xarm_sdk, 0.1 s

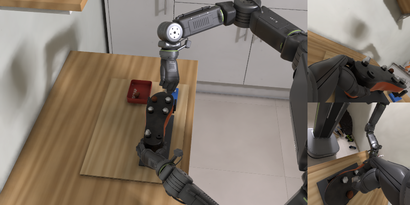R 508 -230 201, 24 -6 -97, -38 91 -15, 6, tips 12 26 104, 13 52 105, 5 38 53, -8 34 48, -18 34 44. L 533 -59 107, -1 -97 -26, -100 1 0, 59, tips 13 -5 105, 18 -77 106, 3 -76 106, -11 -74 102, -23 -73 92. Base. Camera 408 816 1118, 10 -72 -68, -99 -14 0
right.set_servo_cartesian([508.1, -230.4, 201.4, -171.1, 11.3, -155.7])
right.set_gripper_position(62)
right.move_thumb(12.3, 26.1, 104.2)
right.move_index(12.9, 51.5, 105.2)
right.move_middle(5.3, 37.6, 52.9)
right.move_ring(-8.1, 34.2, 47.8)
right.move_little(-18.0, 33.8, 43.7)
left.set_servo_cartesian([532.7, -58.6, 106.8, 179.8, -75.0, -90.2])
left.set_gripper_position(627)
left.move_thumb(13.0, -4.6, 104.6)
left.move_index(17.5, -77.1, 105.8)
left.move_middle(3.3, -76.1, 105.5)
left.move_ring(-10.5, -74.4, 101.9)
left.move_little(-23.2, -72.7, 92.4)
base.move(0.0, 0.0, 0.0)

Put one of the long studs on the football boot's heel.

right.set_servo_cartesian([512.1, -164.0, 201.3, -174.5, 7.0, -152.7])
right.set_gripper_position(0)
right.move_thumb(13.7, 41.2, 99.4)
right.move_index(15.2, 37.4, 99.5)
right.move_middle(5.2, 37.7, 52.8)
right.move_ring(-8.1, 34.4, 47.5)
right.move_little(-17.7, 33.8, 43.7)
left.set_servo_cartesian([532.5, -58.9, 106.9, 179.9, -75.0, -90.3])
left.set_gripper_position(468)
left.move_thumb(14.4, -35.6, 99.6)
left.move_index(16.8, -60.0, 105.7)
left.move_middle(3.3, -66.6, 104.7)
left.move_ring(-9.7, -69.1, 101.5)
left.move_little(-23.6, -73.7, 91.6)
base.move(-0.3, -0.1, 0.0)
